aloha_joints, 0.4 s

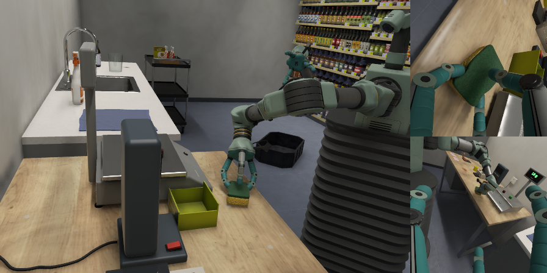R joints 53 34 -11 109 -88 104 -148, 408 -111 330, -19 96 -19, 98 18 -7, 142, tips 0 -82 147, 71 41 147, -71 41 147. L joints 103 64 -129 105 -159 131 108, 367 555 41, -29 66 -69, -28 64 72, 45, tips 0 25 146, 30 -15 147, -29 -15 147. Torso joints 371. Camera 64 1412 513, 42 -84 -34, -88 -48 8
[1.797, 1.108, -2.249, 1.832, -2.769, 2.295, 1.889, 0.32, 0.000, 0.025, 0.146, 0.030, -0.015, 0.147, -0.029, -0.015, 0.147, 0.918, 0.587, -0.184, 1.895, -1.537, 1.818, -2.585, 1.00, 0.000, -0.082, 0.147, 0.071, 0.041, 0.147, -0.071, 0.041, 0.147, 0.371]

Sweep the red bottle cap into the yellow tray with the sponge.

[1.951, 1.158, -2.316, 1.955, -2.835, 2.300, 1.741, 0.19, 0.000, 0.023, 0.146, 0.022, -0.013, 0.145, -0.022, -0.013, 0.145, 0.917, 0.588, -0.184, 1.896, -1.537, 1.818, -2.584, 1.00, 0.000, -0.082, 0.147, 0.071, 0.041, 0.147, -0.071, 0.041, 0.147, 0.371]
